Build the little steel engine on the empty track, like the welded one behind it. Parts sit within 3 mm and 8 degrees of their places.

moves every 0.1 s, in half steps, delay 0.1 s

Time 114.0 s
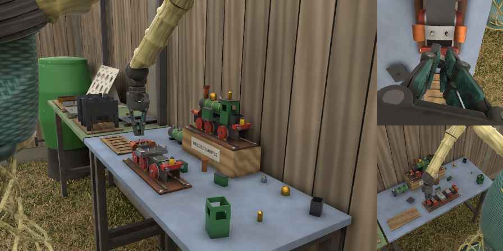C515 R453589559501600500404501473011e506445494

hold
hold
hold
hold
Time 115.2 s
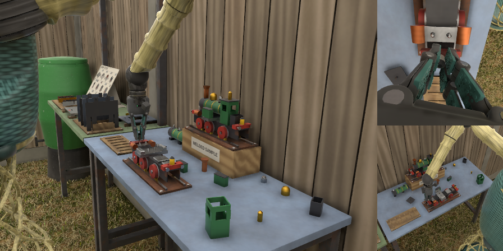C515 R453592559501600500404501473011e505447496

R500508500
R499508499
hold
hold
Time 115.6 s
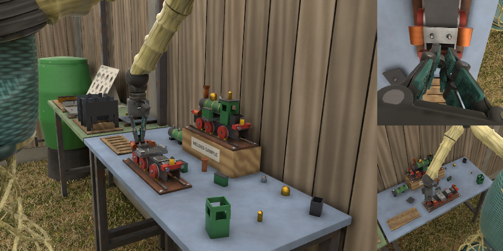C515 R453594559501600500404501473011e505448496

hold
R500500500500500500515
hold
hold
hold
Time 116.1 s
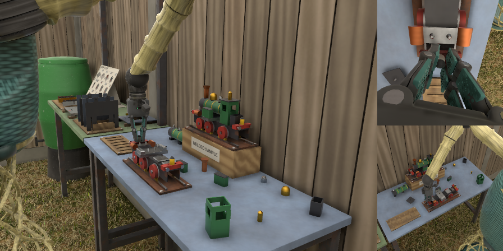C515 R453594559501600500404501473026e505448496

hold
hold
R500488500
R500472500e508488486
R500454500
